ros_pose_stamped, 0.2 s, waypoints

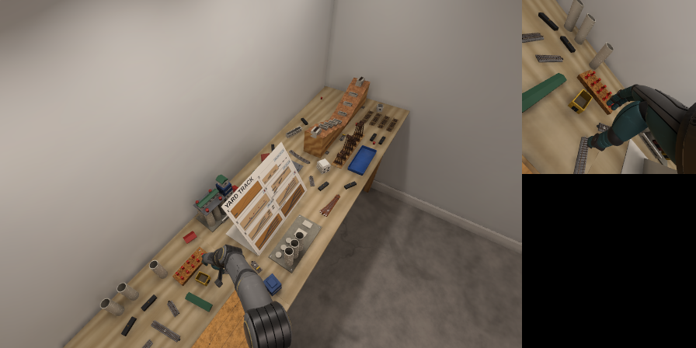R 487 -198 107, -1 0 -100, 99 14 -1, 62, tips 13 2 105, 18 77 105, 4 77 105. Base. Camera 50 -49 1091, 44 -48 -76, -79 -60 -8
pose: {position: {x: 0.4874, y: -0.1977, z: 0.1070}, orientation: {x: -0.657, y: -0.754, z: 0.001, w: 0.005}}
gripper: {position: 0.0625}
thumb: {thumb_x: 0.0131, thumb_y: 0.0017, thumb_z: 0.1047}
index: {index_x: 0.0175, index_y: 0.0766, index_z: 0.1054}
middle: {middle_x: 0.0036, middle_y: 0.0770, middle_z: 0.1052}
base: {forward: 0.0000, left: 0.0000, turn_left: 0.000}

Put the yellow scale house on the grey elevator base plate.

pose: {position: {x: 0.5292, y: -0.1520, z: 0.0888}, orientation: {x: -0.627, y: -0.779, z: -0.003, w: 0.002}}
gripper: {position: 0.0628}
thumb: {thumb_x: 0.0132, thumb_y: 0.0016, thumb_z: 0.1047}
index: {index_x: 0.0175, index_y: 0.0768, index_z: 0.1054}
middle: {middle_x: 0.0039, middle_y: 0.0775, middle_z: 0.1051}
